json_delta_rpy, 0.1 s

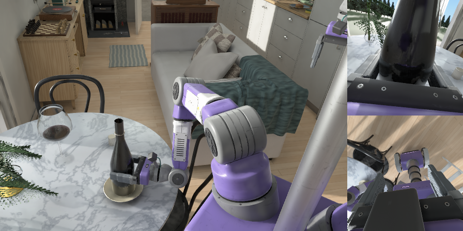R 427 46 526, 0 0 -100, 0 -100 0, 94. L 45 573 122, -41 91 0, 91 41 -1, 88. Camera -471 19 835, 71 45 -55, 56 -83 4

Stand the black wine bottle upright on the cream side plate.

{"left": {"position": {"x": 0.4, "y": -0.2, "z": -0.6}, "rotation": {"roll": 0.0, "pitch": -0.2, "yaw": -0.1}, "grip": 1.00}}
